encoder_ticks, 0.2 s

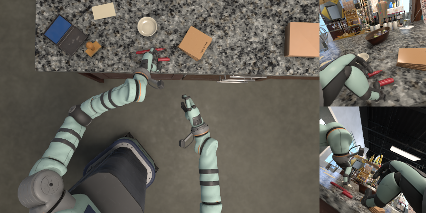R joints 84 19 -79 55 -135 -32 -115, 602 178 88, 13 85 -50, 32 45 84, 17, tips 14 19 91, 14 60 92, 6 36 62. L joints 39 33 -2 100 149 103 -129, 632 353 41, 54 -18 -82, -45 -89 -10, 15, tips 14 -20 91, 14 -58 92, 5 -36 62. Torso joints 230. Camera 503 218 927, 2 -1 -100, 78 -63 2
3004,2265,1146,2677,511,1687,742,17,14,19,91,14,60,92,6,36,62,2493,2419,2022,3181,3741,3225,578,15,14,-20,91,14,-58,92,5,-36,62,230

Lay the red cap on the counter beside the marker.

3004,2265,1145,2676,511,1686,742,17,14,18,91,14,60,92,6,37,62,2507,2452,2007,3237,3725,3320,551,13,14,-21,91,14,-57,92,5,-36,62,230
